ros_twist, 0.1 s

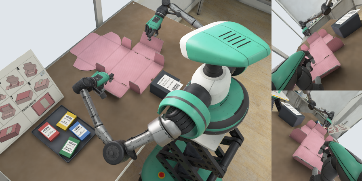R 510 -283 65, -1 27 -96, -6 96 27, 28, tips 15 18 106, 16 78 107, 6 44 74, -10 40 66, -21 39 59. L 490 154 66, 2 -27 -96, -5 96 -27, 26, tips 15 -20 105, 16 -78 108, 6 -44 75, -10 -40 66, -21 -39 60. Base. Camera -107 746 1164, 34 -49 -80, -80 -60 3

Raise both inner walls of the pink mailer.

right_twist: {linear: {x: -0.004, y: 0.083, z: 0.029}, angular: {x: 0.00, y: 0.00, z: 0.00}}
right_gripper: {position: 0.027}
right_thumb: {thumb_x: 0.000, thumb_y: 0.000, thumb_z: 0.000}
right_index: {index_x: 0.000, index_y: 0.000, index_z: 0.000}
right_middle: {middle_x: 0.000, middle_y: 0.000, middle_z: 0.000}
right_ring: {ring_x: 0.000, ring_y: 0.000, ring_z: 0.000}
right_little: {little_x: 0.000, little_y: 0.000, little_z: 0.000}
left_twist: {linear: {x: 0.003, y: -0.085, z: 0.026}, angular: {x: 0.00, y: 0.00, z: 0.00}}
left_gripper: {position: 0.027}
left_thumb: {thumb_x: 0.000, thumb_y: 0.012, thumb_z: 0.011}
left_index: {index_x: 0.000, index_y: 0.000, index_z: 0.000}
left_middle: {middle_x: 0.000, middle_y: 0.000, middle_z: 0.000}
left_ring: {ring_x: 0.000, ring_y: 0.000, ring_z: 0.000}
left_little: {little_x: 0.000, little_y: 0.000, little_z: 0.000}
cmd_vel: {linear: {x: 0.000, y: 0.000}, angular: {z: 0.00}}
